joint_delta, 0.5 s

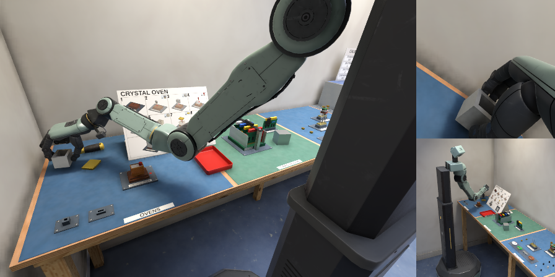R joints -35 33 69 41 -61 -58, 594 532 58, 16 32 -93, 9 94 34, 46, tips 20 18 149, 31 84 150, 8 83 150, -13 49 71. Torso joints 657. Base. Camera -196 345 483, 77 -43 -46, -46 -89 6

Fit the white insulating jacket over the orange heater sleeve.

R479368785315470785485t500511498i499495499m500494498r500502496 B500500500
